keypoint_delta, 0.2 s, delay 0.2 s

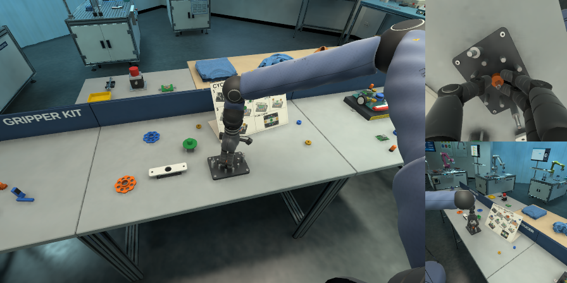R 73 708 602, -1 100 0, -35 0 -94, 15, tips 0 -20 176, 15 17 178, -15 18 178. Base. Head -13 44. Camera 747, 0 70 71, 100 0 0

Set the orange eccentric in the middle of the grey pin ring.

R501503499501499505498499496t500498500i500502500m500502500
